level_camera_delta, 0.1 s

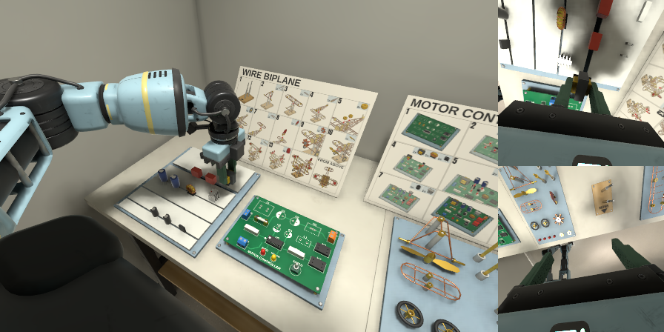R 490 165 -18, 0 100 0, 85 0 -52, 110. L -57 418 440, 0 100 0, 51 -1 86, 31. Base. Head 31 41. Camera 490, 0 66 75, 100 0 0

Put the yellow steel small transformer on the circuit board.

R500500500 L544502470500500500494
